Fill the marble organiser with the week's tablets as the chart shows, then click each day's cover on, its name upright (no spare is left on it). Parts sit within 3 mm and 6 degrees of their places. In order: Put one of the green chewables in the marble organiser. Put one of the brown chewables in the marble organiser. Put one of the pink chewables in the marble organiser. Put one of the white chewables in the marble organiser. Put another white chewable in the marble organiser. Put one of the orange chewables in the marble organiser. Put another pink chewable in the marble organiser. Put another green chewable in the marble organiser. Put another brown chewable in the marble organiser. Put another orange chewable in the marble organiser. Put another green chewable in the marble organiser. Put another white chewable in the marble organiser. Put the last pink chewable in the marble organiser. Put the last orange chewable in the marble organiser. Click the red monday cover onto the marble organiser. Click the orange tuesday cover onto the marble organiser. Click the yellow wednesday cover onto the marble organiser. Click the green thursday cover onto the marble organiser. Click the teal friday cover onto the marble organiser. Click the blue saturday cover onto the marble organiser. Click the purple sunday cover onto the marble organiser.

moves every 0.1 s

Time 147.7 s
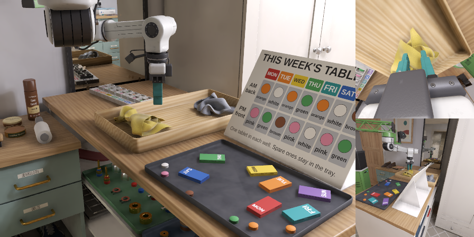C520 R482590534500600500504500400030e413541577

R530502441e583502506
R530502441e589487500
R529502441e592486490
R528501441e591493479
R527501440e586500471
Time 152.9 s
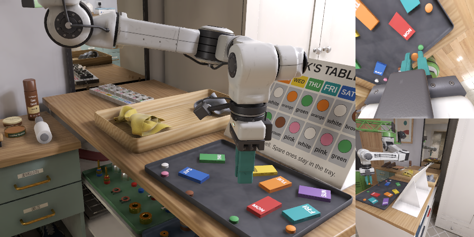C520 R530591418500600499504499400017e522539501

R473497561e488499555
R472501563e483501557
R472502563e478501557
R472503563e473501557
R472503563e468499555
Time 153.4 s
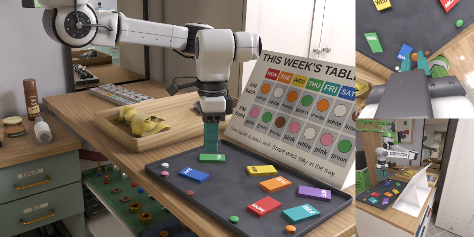C520 R515589449500600499504499400017e511541533

R473502563
R473502563
R472503563
R472503563
R472502563e431491548
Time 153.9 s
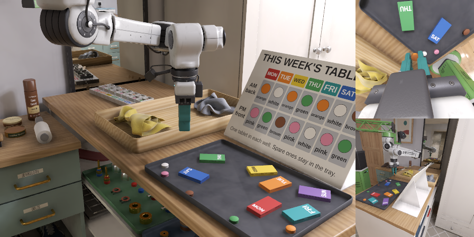C520 R500590481500600499504499400017e482542563

R472502563e422488544
R473502563
R473502562
R472502562
R472502562
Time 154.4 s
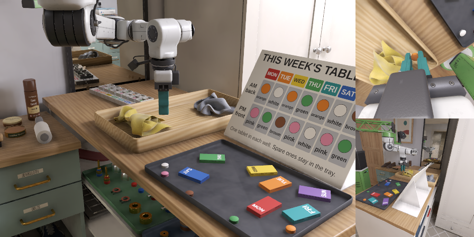C520 R487590510500600499504499400017e434538580

R473502562e409484496
R474502562
R473502562e426494480
R473502562e436499476
R473502562e446502475
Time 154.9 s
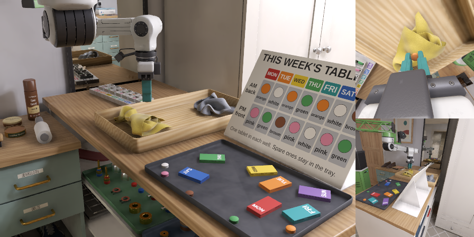C520 R470590546500600499504499400017e392536571

R473502562
R473502562
R474501562e473498483
R474502562e480500486
R473502562
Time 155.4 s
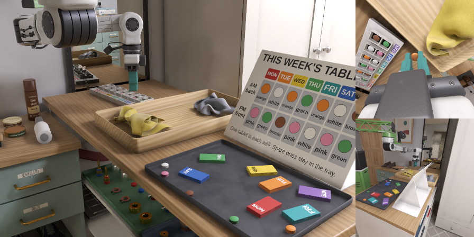C520 R455590578500600499504499400017e375537561

R473502562
R474502562
R474501562
R474501563
R475502563
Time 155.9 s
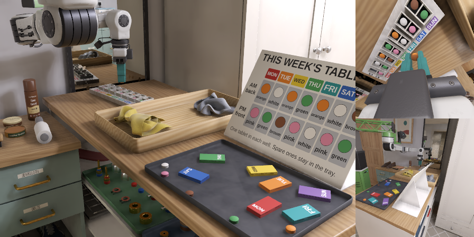C520 R442590606500600499504499400017e375536561

R475502563e514499510
R475502562e519498513
R476503561e524493516
R477508559e529490518
R480515554e534496518
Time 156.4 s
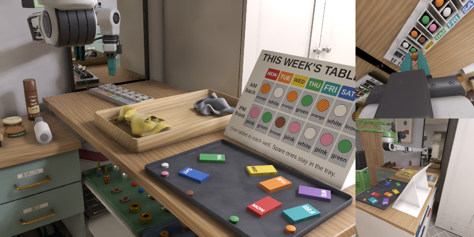C520 R425591641500600499504499400017e388534570

R485524542e532504514
R492530528
R497527516
R502521507
R503513503
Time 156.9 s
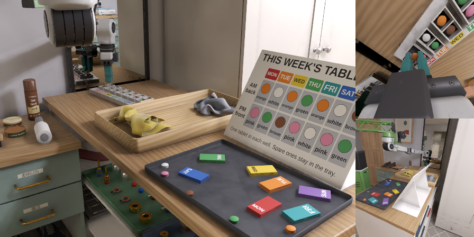C520 R420602653500600500504500400017e401538575

hold
hold
hold
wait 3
R501503502
hold
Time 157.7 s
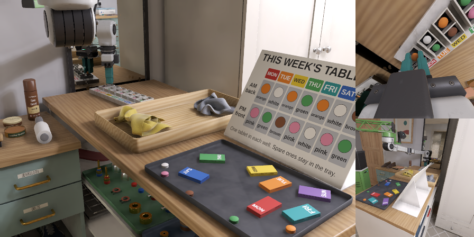C520 R420604653500600500504500400017e401539575

R501502502
hold
hold
R500506502
R500510502500500500513
hold
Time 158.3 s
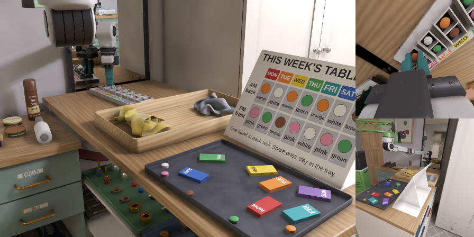C520 R420606654500600500504500400017e402540575

hold
R501502502
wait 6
R500502502
hold
hold
hold
R500491501
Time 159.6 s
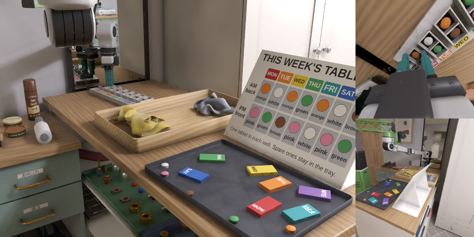C520 R420606654500600500504500400030e402540575

R501479500500500500540
R505469493500501500540
R510467484500502500540
R516475471500504500540e465488488
R523488459499505500540
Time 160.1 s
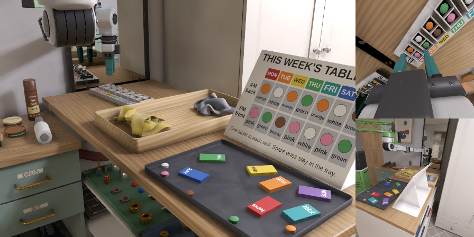C520 R424591647500600501501501400047e392535572

R527497450499506500535
R530501445499507500500
R531503443499507500500e476507484
R531503443499507499500e481505487
R531502443498507499500e486504490
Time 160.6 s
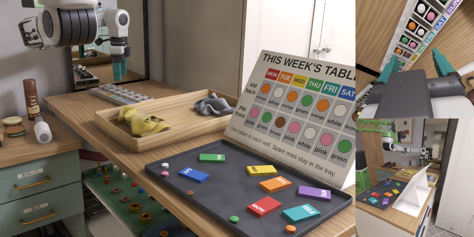C520 R439590619500600501489501401082e379539563

R531503443498507500500e491505493
R532503444499507500500e496505496
R531503443499507500500e501505499
R531502443499507500500e504504502
R532502443499507500500e508505505
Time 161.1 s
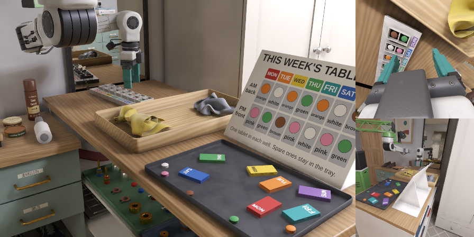C520 R453590592500600501478501402082e378542562

R532502444499507500500e513490511
R531503444499507500500e517486514
R531503443499507500500e524493516
R532502443499507500500e533500518
R532502443499507500500e541501520
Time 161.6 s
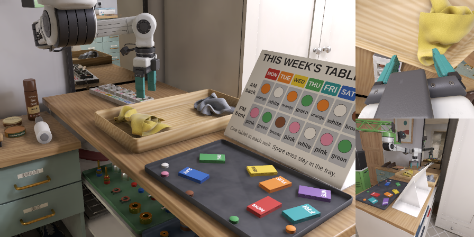C520 R471590559500600501465501406082e390541570

R531502443499507500500
R531502444499507500500
R531502444499506500500e565488518
R531502444499506500500e572483515
R530501444499507500500e578491507
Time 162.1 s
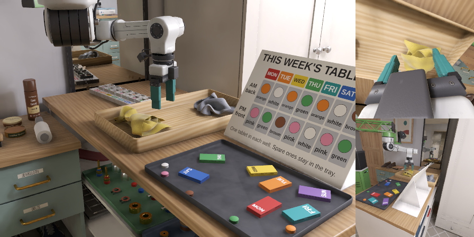C520 R487590529500600501454500411082e422539579

R531502444499507499500e583500497
R531501444499507499500
R531501445500507500500
R530501445500507500500
R530502444499507500500
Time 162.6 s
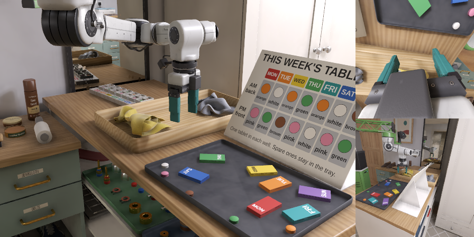C520 R503590499500600501443500418082e466541572

R530502444499507500500
R531502444499507500500e567495455
R531502444500507499500e561492452
R531501444500507499500e555493448
R531501444499507499500e548493446
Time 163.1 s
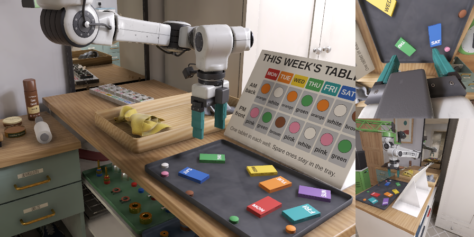C520 R519590469500600501433500426082e499541549

R531502445499506500500
R531501445499506500500
R531501445499507499500
R531503445500507499500
R529510448500507499500e521494445
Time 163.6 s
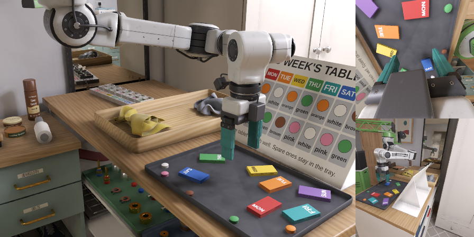C520 R535590439499600500425500434082e517540520

R527519454499506499500e515498450
R521529466499504499500e508506461
R515535477499503499500e503513472
R509533490e500512485
R504525498
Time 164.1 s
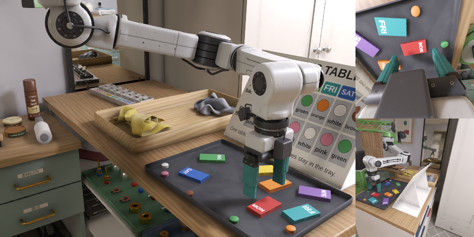C520 R544603422500600500420500440082e520544502

R502514502
R501506502500500500500
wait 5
R501501501
hold
hold
hold
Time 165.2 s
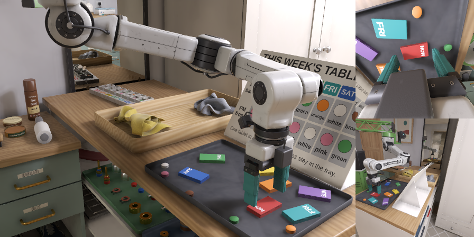C520 R545607422500600500420500440082e520546502

R501511500
R501521500500500500495
R500520500
R500511500
R500506500
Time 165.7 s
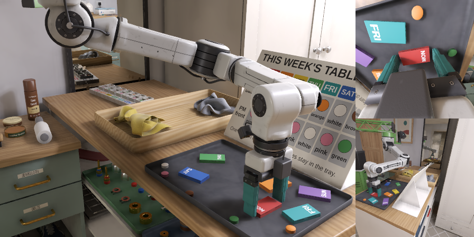C520 R545613422500600500420500440082e519549501

R501503501
hold
R501501501500499500460
R500502501500499500460
R500502501500500500460
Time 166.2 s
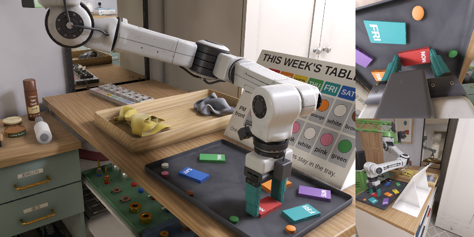C520 R545613422500600500421500439069e519550501

R500502501500500500490
R501502501500500500490
R501502501500500500490
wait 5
R500489501
R499475502e505481502
R496461509e505475509
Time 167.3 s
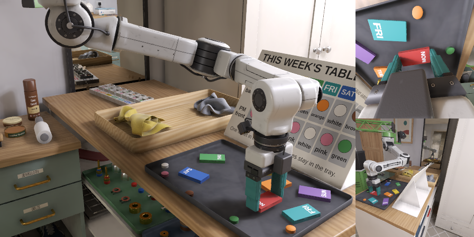C520 R544608422500600500421500439069e520547502

R492454518e503473518
R484458532e498477531
R477470543e492484542
R473486552500499501500e485493550
R471496556e480498551
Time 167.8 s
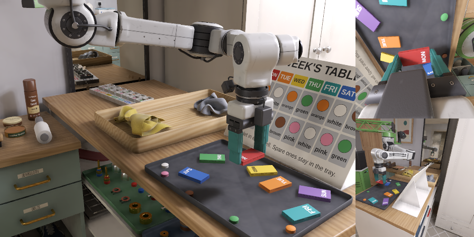C520 R535590439501600500421500439069e516539521

R469501558e475500552
R469503558e470500553
R469503558500499501500
R470502558
R470502557
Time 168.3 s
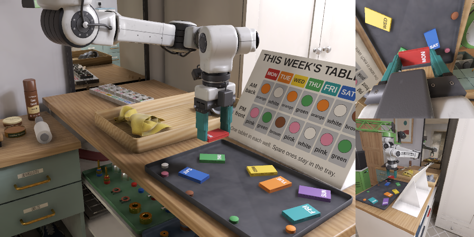C520 R519589469501600499422500438069e498541550

R469503557e450496546
R469503558501499501500e445494543
R469502558e438493541
R469502558e430495537
R469502558500499500500e424492531
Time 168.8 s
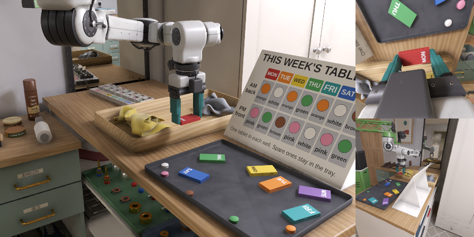C520 R502590499500600500422500437069e465540573

R470502557
R470502557
R470502557
R470502557500499501500
R470502557
